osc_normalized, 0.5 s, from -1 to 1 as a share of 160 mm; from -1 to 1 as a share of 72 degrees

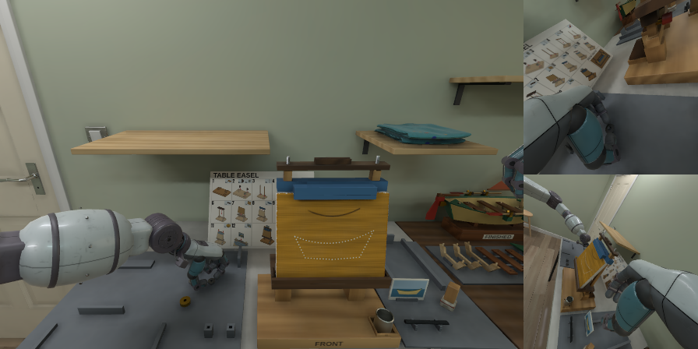R 646 -511 1206, 11 17 -98, 55 81 21, 34, tips 21 31 153, 33 85 154, 9 86 154. L 835 161 818, 0 0 -100, -71 70 1, 11, tips 24 -36 133, 26 -80 135, 9 -54 93. Base. Head 0 20. Camera 242 0 1390, 94 0 -34, 0 -100 0

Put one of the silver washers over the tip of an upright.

[0.000, 0.000, 0.000, 0.000, 0.000, 0.000, 0.43, 0.000, 0.000, 0.000, 0.000, 0.000, 0.000, 0.000, 0.000, 0.000, 0.000, 0.000, 0.000, 0.000, 0.000, 0.000, 0.91, 0.001, -0.029, 0.001, 0.002, 0.005, -0.001, 0.000, 0.000, 0.000, 0.000, 0.000, 0.000, 0.000, 0.000]
